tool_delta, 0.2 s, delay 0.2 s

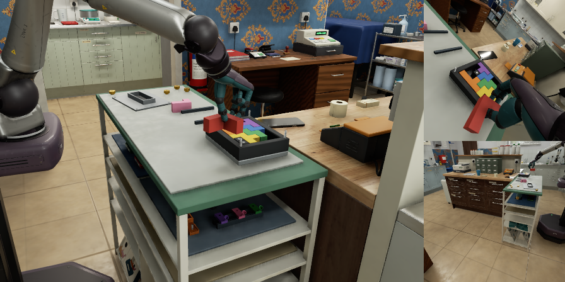R 49 300 858, -1 100 0, 74 1 67, 16, tips 15 32 123, 24 64 125, 4 64 124, -10 42 56, -22 42 51. Base. Camera 1294, 1 40 92, 100 -2 0

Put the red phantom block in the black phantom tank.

R484541500499499581485t505540479i497478491m501480490r500500500l501499501 B500500500
